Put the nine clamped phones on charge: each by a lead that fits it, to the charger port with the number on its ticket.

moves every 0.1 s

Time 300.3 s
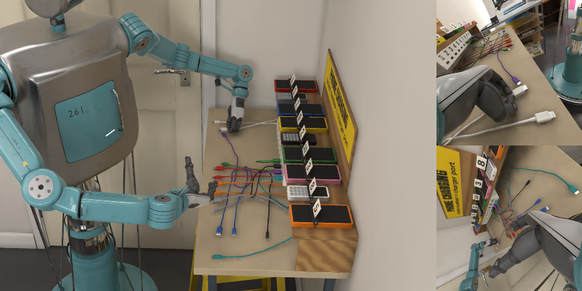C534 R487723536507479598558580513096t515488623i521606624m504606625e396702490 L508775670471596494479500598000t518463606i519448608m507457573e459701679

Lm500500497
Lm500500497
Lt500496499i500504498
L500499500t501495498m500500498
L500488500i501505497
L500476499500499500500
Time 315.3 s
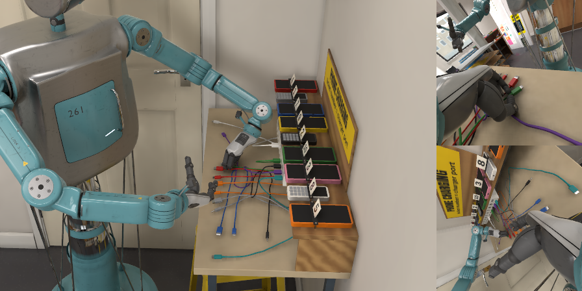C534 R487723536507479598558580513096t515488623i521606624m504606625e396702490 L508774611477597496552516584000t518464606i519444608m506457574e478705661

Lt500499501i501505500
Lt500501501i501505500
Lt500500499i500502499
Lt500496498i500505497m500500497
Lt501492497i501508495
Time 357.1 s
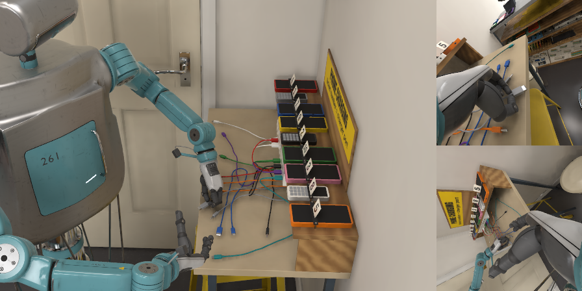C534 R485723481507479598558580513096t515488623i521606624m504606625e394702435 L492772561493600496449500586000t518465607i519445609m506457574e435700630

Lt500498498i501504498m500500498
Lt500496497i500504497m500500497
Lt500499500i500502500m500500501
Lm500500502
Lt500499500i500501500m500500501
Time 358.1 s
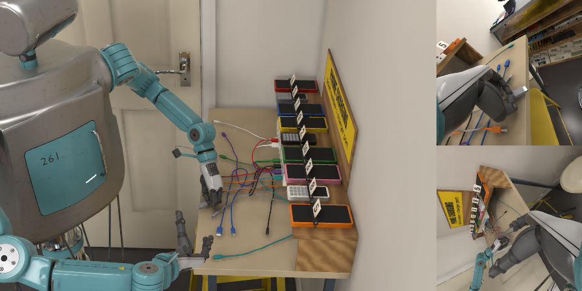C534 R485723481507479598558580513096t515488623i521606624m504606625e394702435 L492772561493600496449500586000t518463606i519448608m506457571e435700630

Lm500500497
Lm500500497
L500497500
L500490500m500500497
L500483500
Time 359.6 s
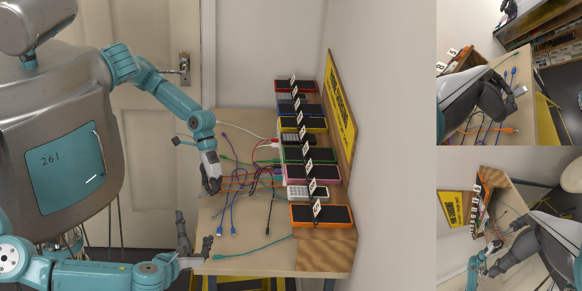C534 R485723481507479598558580513096t515488623i521606624m504606625e394702435 L492761561493600496449500586000t518463606i519448608m506456563e435695633

L511493515499485501500t502489494i502510493m500500502
L515490523498478501500t502483490i503515489m500500501
L518488528498473501500i503516488
L521486532497470501500t503482489m500499499
L523485533497468501500
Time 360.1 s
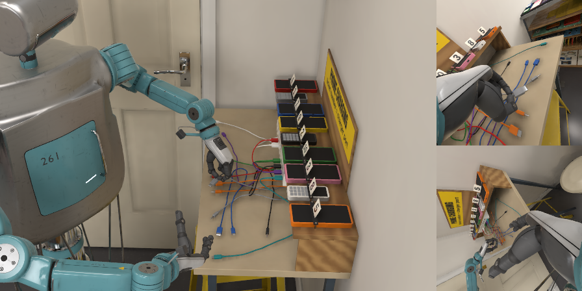C534 R485723481507479598558580513096t515488623i521606624m504606625e394702435 L500755573494599489419502558000t518462606i519448608m506456564e424698631

L523485534497467502500
L523485534498466502500
L523485535498466501500
L523486534498467501500
L521490534497467500500
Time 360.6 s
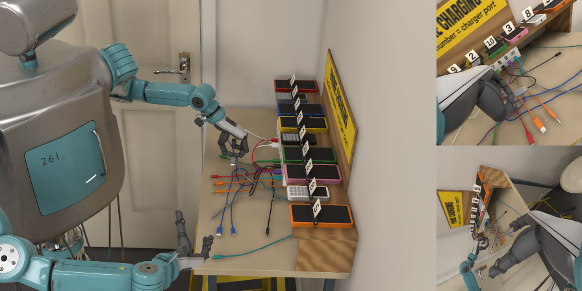C534 R485723481507479598558580513096t515488623i521606624m504606625e394702435 L512747591500598481400500501000t518462606i519448608m506455563e419706625

L519495534498467499500
L516500534498467499500
L515503533498467498500
L514504533498466498500
L514504533498466498500
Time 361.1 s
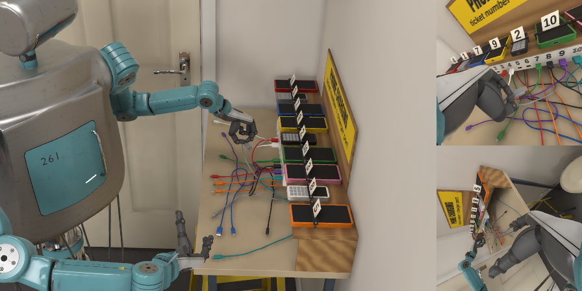C534 R485723481507480598558580513096t515488623i521606624m504606625e394702434 L521747609515597480418501443000t518462606i519448608m506455563e422716614

L515504533499467498500
L515504533499467498500
L515505531499467498500
L515506528499467498500
L514509519499470498500e531507482
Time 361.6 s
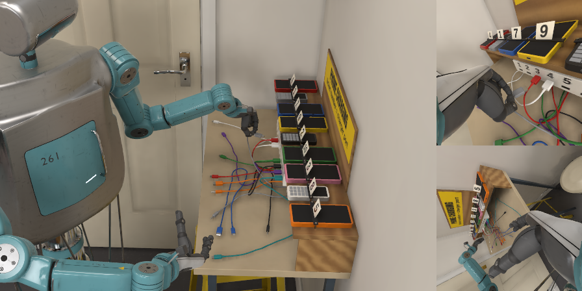C534 R485723481507480598558580513096t515488623i521606624m504606625e394702434 L529750627528595489465500406000t518462606i519448608m506455563e436724603

L513512510500474499500e528504483
L510512504501480500500
L507509500501486500500
L504505499501493500500
hold
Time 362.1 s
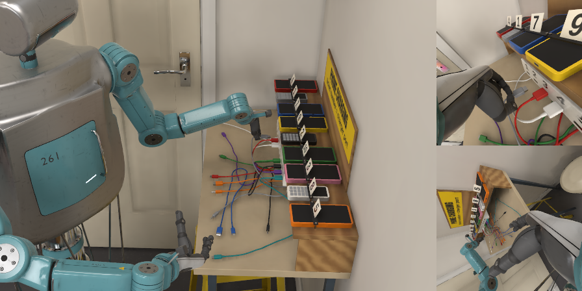C534 R485723481507480598558580513096t515488623i521606624m504606625e394702435 L533755630531595499497500400000t518462606i519447609m506455563e446725596

Li504518487
L500500500t502486492i503515490m500500499
Lt501490495i502511493
Lt501491496i502509494
hold
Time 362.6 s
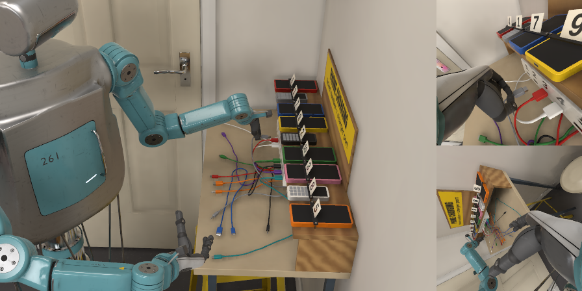C534 R485723481507479598558580513096t515488623i521606624m504606625e394702435 L533755630531595499497500400000t518462606i519448609m506455562e446725596

hold
L499500500495499500500
L499500501489499499500
L498500502484499498500
L497501502480499498500
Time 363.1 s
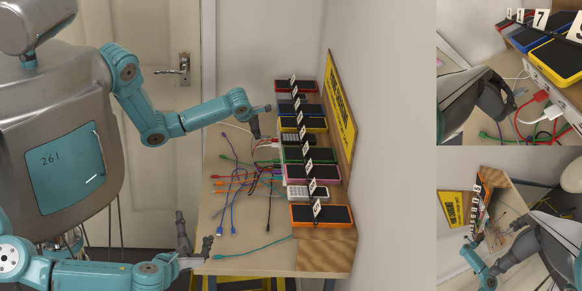C534 R485723481507479598558580513096t515488623i521606624m504606625e394702435 L533755630533594486498486401000t517462607i519448609m506455562e447725596

L497501502480499498500
L497500502481499498500
L498500501485499499500
L499500501490500499500
L499501500495500500500
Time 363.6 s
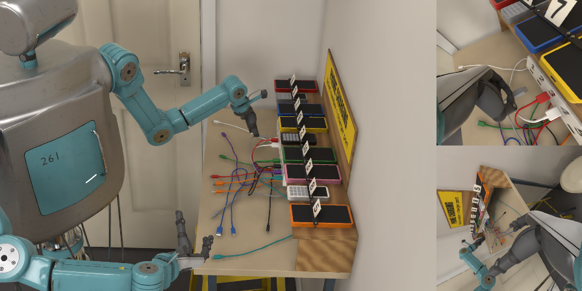C534 R485723481507479598558580513096t515488623i521606624m504606625e394702435 L532755629536584460499457410000t517462607i519448609m506455562e450724597

hold
hold
hold
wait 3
L505498500500500501500
L509497500501500503500
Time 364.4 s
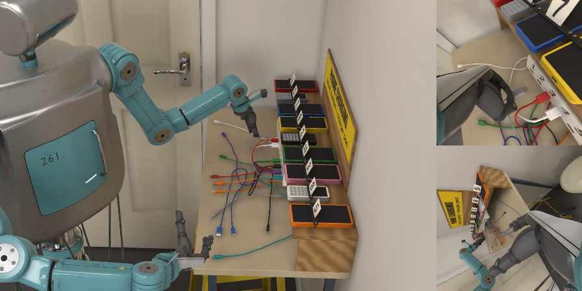C534 R485723481507479598558580513096t515488623i521606624m504606625e394702435 L532755629535584459499456410000t517462607i519448609m506455562e451724597

L512497500501499505500
L512497499501499506500
L510498500
L508499500
L505500500
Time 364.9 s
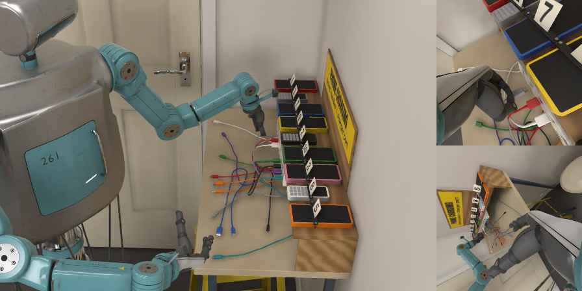C534 R485723481507479598558580513096t515488623i521606624m504606625e394702435 L538754629530587460503457410000t517462607i519448609m506455562e458720599

hold
hold
hold
L501500499
L502499499
L505499499
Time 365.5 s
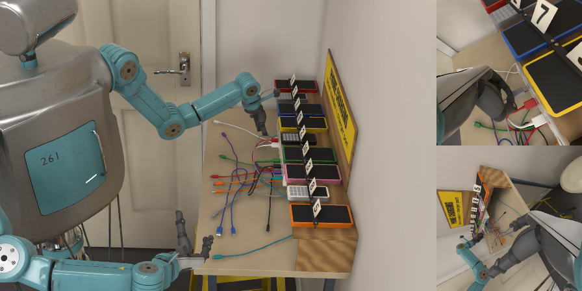C534 R485723481507479598558580513096t515488623i521606624m504606625e394702435 L539753629530587460503457410000t517462607i519448609m506455562e459720599

L506500500
L505500500
Lt502489494i502511492
L504499500t503487493i503513491
Lt503486491i503514489
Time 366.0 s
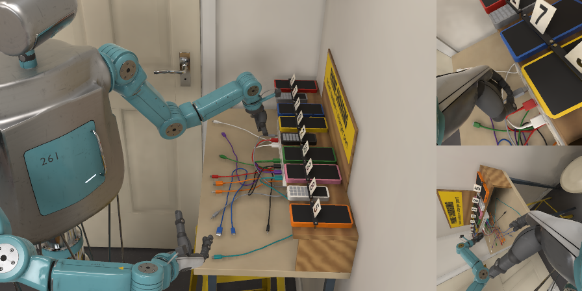C534 R484723481507479598558580513096t515488623i521606624m504606625e394702435 L539753629530587460503457410000t516462607i519448609m506455562e460719599

Lt503484490i503516488
L502500500t504482488i504518486
L500500500
L497500500
L495500500
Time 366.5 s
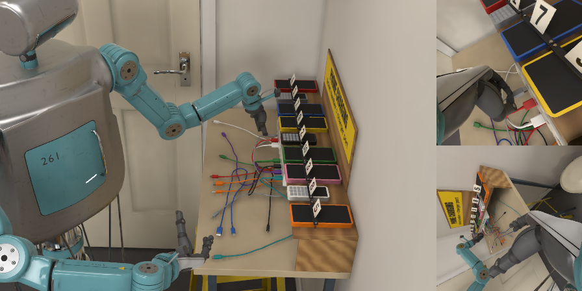C534 R485723481507479598558580513096t515488623i521606624m504606625e394702435 L539753629530587460503458410000t517462607i519448609m506455562e459720599

L494500500t503485491i503515489
L496501501t502489494i502511492
L499501501t502491495i502510493
L502501500
L503500500
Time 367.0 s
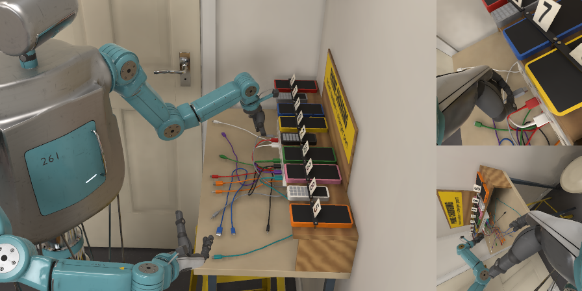C534 R485723481507479598558580513096t515488623i521606624m504606625e394702435 L538754629530587460503457410000t517462607i519448609m506455562e458720598

hold
hold
hold
L501500500499500498500
L503501501499500496500
L506501501499500497500
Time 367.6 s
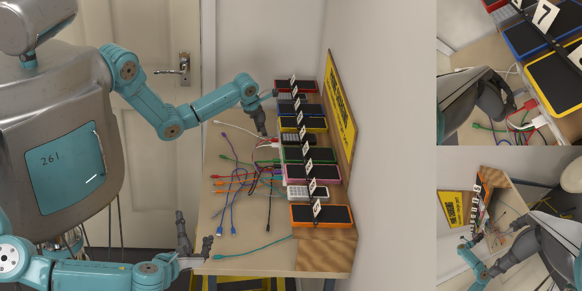C534 R485723481507479598558580513096t515488623i521606624m504606625e394702435 L539754629533585459501457410000t517462607i519448609m506455562e458720598

L507500500
L505499500500500499500
L505499500t503489494i503511492
Lt503487493i503513491
Lt503486491i503514489
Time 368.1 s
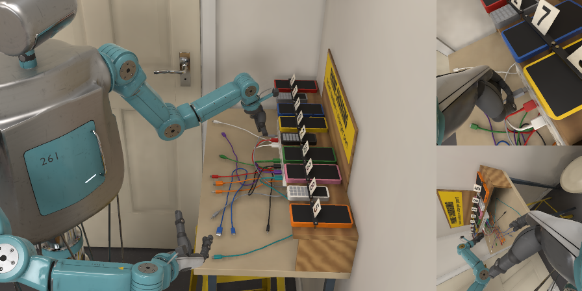C534 R484723481507479598558580513096t515488623i521606624m504606625e394702435 L540754629533585459501456410000t516462607i519448609m506455562e459720598

Lt504484490i504516488
L503500499t504481488i504518486
L501500499e497500504
L498500500e495501504
L496499500
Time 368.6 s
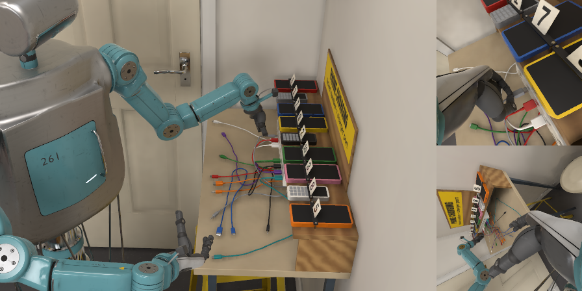C534 R485723481507479598558580513096t515488623i521606624m504606625e394702434 L539754629534585459501456410000t516462607i519448609m506455562e457721599

L495499500t504483489i504517487
L496498499t503487492i503513490
Lt503491495i502510494
L501499499
L503500500t502491495
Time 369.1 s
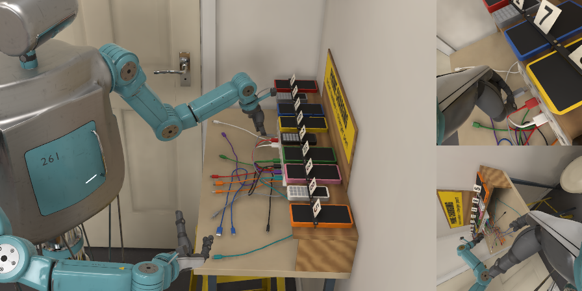C534 R485723481507480598558580513096t515488623i521606624m504606625e394702434 L538753629534585459501456410000t517462607i519448609m506455562e456721599

hold
hold
hold
L501499500495502500500
L502499501491504501500
L505499501493503501500
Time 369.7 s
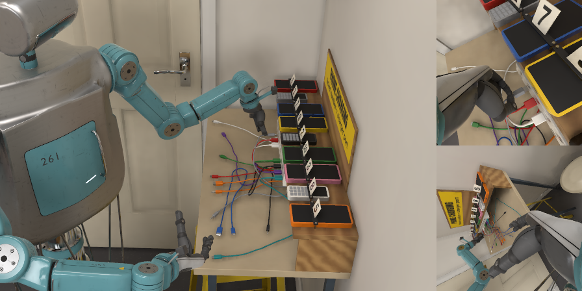C534 R485723481507479598558580513096t515488623i521606624m504606625e394702434 L539753629533583455499452412000t517462607i519448609m506455562e458720600

L507500501
L506499500t502490494i503510492
Lt503488493i503512491
Lt503486492i503514490
Lt504485491i504515488
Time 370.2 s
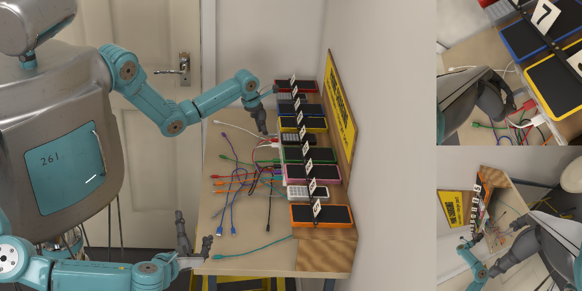C534 R484723481507480598558580513096t515488623i521606624m504606625e394702434 L540753629531581450499448414000t516462607i519448609m506455562e460718601

Lt504483490i504517487
L503500499t504482488i504518485
L500500499
L497500499
L495500500
L495501500t503485491i503515488
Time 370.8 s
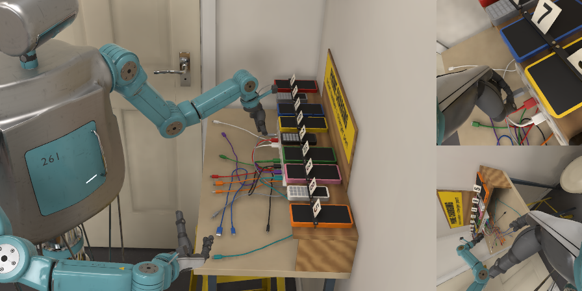C534 R485723481507479598558580513096t515488623i521606624m504606625e394702434 L539753629531581451498448414000t516462607i519448609m506455562e459719600

L496502501t502489494i502511492
L499503501t502491495i502510493
L502502500
L503500500
hold
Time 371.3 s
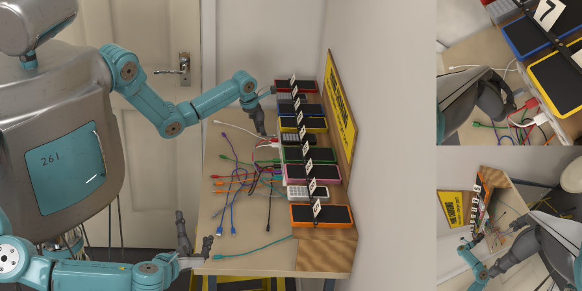C534 R485723481507479598558580513096t515488623i521606624m504606625e394702434 L538754629531581451498448414000t517462607i519448609m506455562e458719600

hold
hold
hold
L500500499505499500500
L500501499511499501500
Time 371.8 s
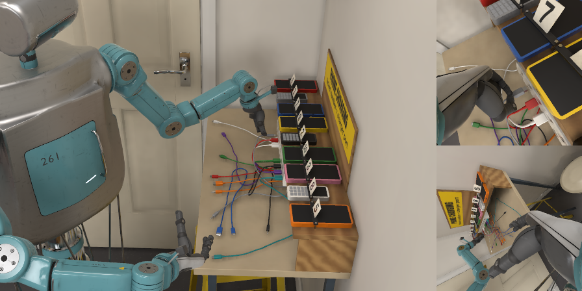C534 R485723481507480598558580513096t515488623i521606624m504606625e394702434 L538754629532582453499451413000t517462607i519448609m506455562e458720600

L499501499514499501500
L499501499515499501500
L499501499516499501500
L500501499514499502500
L501501499509499501500
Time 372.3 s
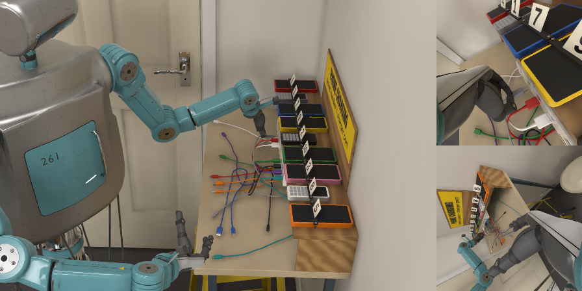C534 R485723481507479598558580513096t515488623i521606624m504606625e394702434 L538755630530593477501476403000t517462607i519448609m506455562e455722598

L502500500
L502500500
hold
hold
hold
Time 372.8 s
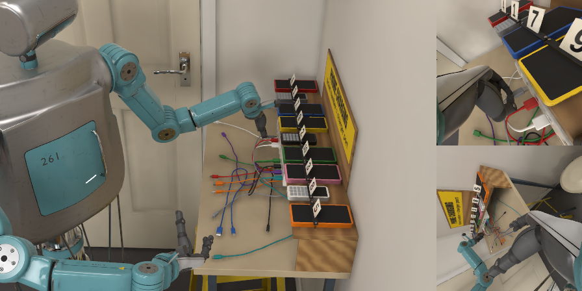C534 R485723481507479598558580513096t515488623i521606624m504606625e394702434 L539755630530593480502479402000t517462607i519448609m506455562e455722598

L498499500500502497500
L496499500500503493500
L498499500
L501500500
hold
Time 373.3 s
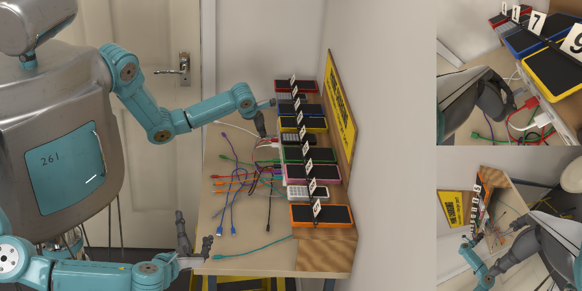C534 R485723481507479598558580513096t515488623i521606624m504606625e394702434 L538754630535591480498479402000t517462607i519448609m506455562e452723597

hold
hold
L496500500t502492496i502509494
L491500501t502493497i502508495
L488500501502500500500t502494497i502507495
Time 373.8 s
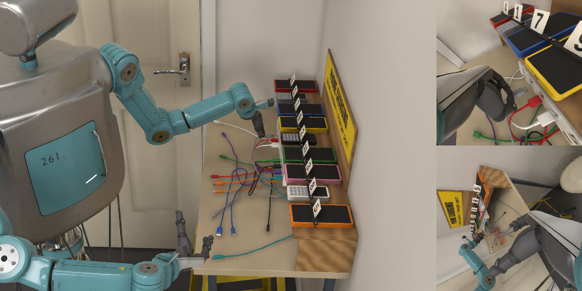C534 R485723481507479598558580513096t515488623i521606624m504606625e394702434 L536754630535592480498479402000t517462607i521448609m506455562e450724597

L488500500504501500500t501495497i500506496m500500501
L493500498508501501500i499505496
L498501498512500503500t501496498m500501502
L500501499513500503500i501503498m500501502
L500501499511500502500t501497499
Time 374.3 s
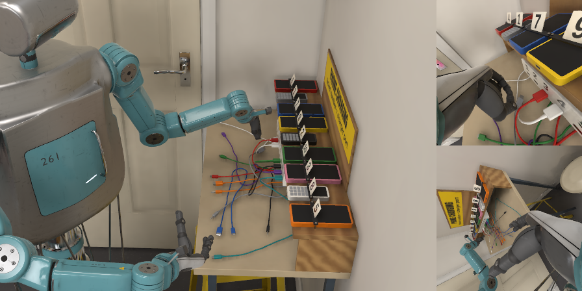C534 R485723481507479598558580513096t515488623i521606624m504606625e394702434 L533755630532595496498497400000t518461606i520450607m506456564e447725597

L500500499506500501500m500500501
Lt501496498
Lm500499499
Li500504498
Lt500498499i500501499
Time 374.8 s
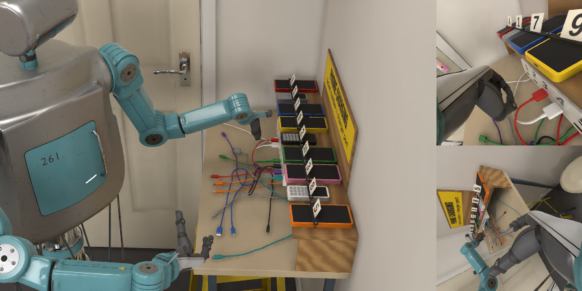C534 R485723481507479598558580513096t515488623i521606624m504606625e394702434 L533755630531595499498500400000t518461606i519450607m506455564e446725596

Lm500501501
Lt500499499m500501503
Li500501499
Lm500500503
hold
hold
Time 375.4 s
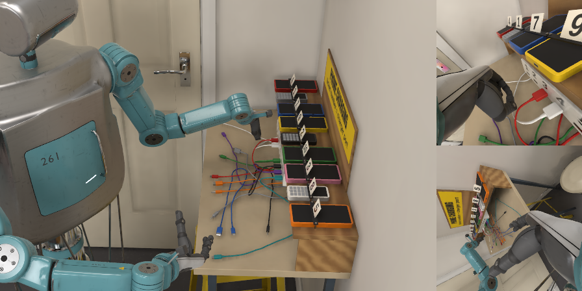C534 R485723481507479598558580513096t515488623i521606624m504606625e394702434 L533755630531595499498500400000t517461606i519449607m506456567e446725596

L489501504500506503500t501500500i500500499m500500501e488498511
L478501508501512506500t500503500i499495500m500500502e475497519
L467502512502518508500t500507501i499489501e464494523
L462504514503522510500t500509502i499488501m500500502
L462508514503523511500t500506501m500500502
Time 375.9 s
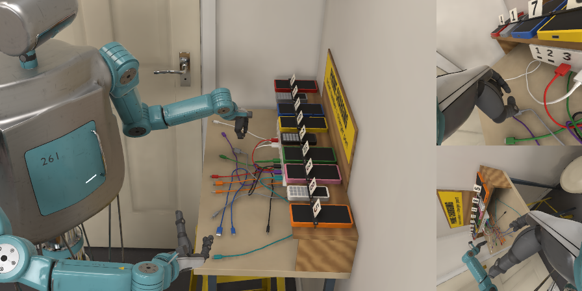C534 R485723481507480598558580513096t515488623i521606624m504606625e394702434 L518756635517598496469501405006t517468607i518438608m506456570e432723605

L467511513503522510500t500503500m500500505
L475511510502517507500i499500499
L483508507502512505500
L491504504i500501500
L497502501
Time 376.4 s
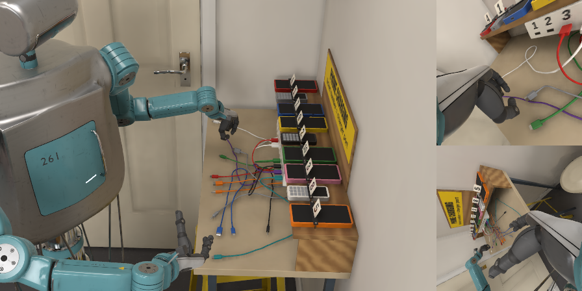C534 R485723481507479598558580513096t515488623i521606624m504606625e394702434 L508760638506600497448500414008t517469606i518437608m506456574e419718612

hold
hold
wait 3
L507505496
L513510492
L519515488500499500500
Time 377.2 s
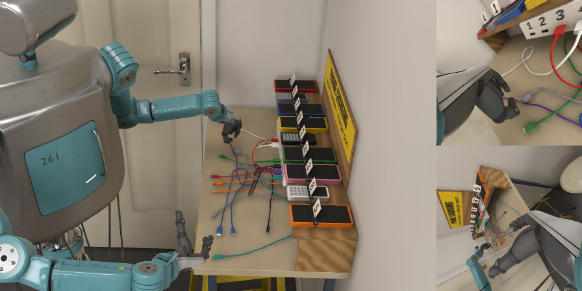C534 R485723481507480598558580513096t515488623i521606624m504606625e394702434 L512763636506600497449500414008t517469607i518437608m506456574e422719611

L520518487499498501500
L519519488497498502500e522504495
L515520491494499503500
L509518495491500505500
L503514498491500505500
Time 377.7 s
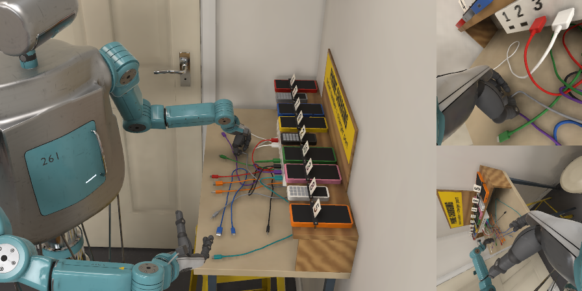C534 R485723481507480598558580513096t515488623i521606624m504606625e394702434 L519773631500599487451488414008t517469607i518437608m506456574e433721608

L501507500494500503500
hold
L499502500
hold
Li499499501
Lt500495500i500504501
hold
